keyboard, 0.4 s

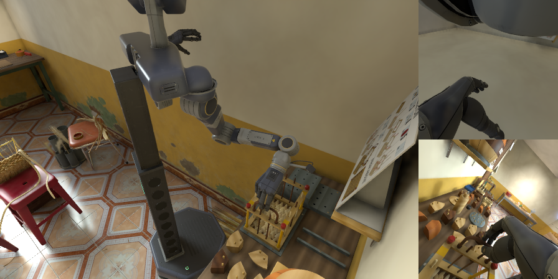R 178 749 549, -17 96 -21, -61 -27 -74, 6, tips 15 35 124, 24 56 126, 6 57 126, -10 42 56, -22 42 51. L -101 379 1279, 82 45 36, -57 73 38, 96, tips 15 12 123, 21 -106 124, 4 -106 125, -13 -107 122, -28 -104 102. Base. Camera 980, -3 62 79, 100 5 0

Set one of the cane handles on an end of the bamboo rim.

R> z17 thumb 0 -9 0 index 0 11 0 middle 0 10 0 ring 0 -2 3 little 0 -1 2
